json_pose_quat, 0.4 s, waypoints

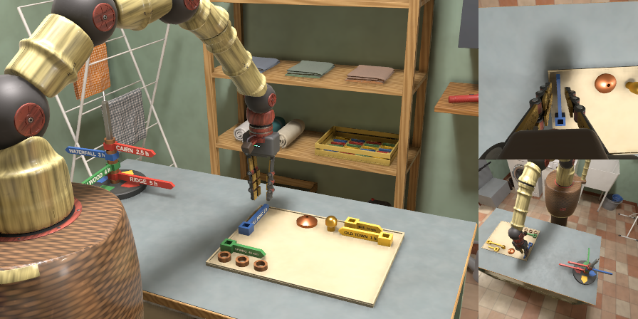R 653 -335 899, 0 0 -100, -29 -96 0, 29. Base. Camera -784 -541 1619, 90 17 -39, 17 -99 -4
{"arm": {"position": [0.653, -0.335, 0.899], "rotation": [0.001, -0.989, 0.149, 0.000], "gripper": 0.029}, "base": [0.000, 0.000, 0.000]}

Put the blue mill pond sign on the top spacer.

{"arm": {"position": [0.652, -0.333, 0.852]}}
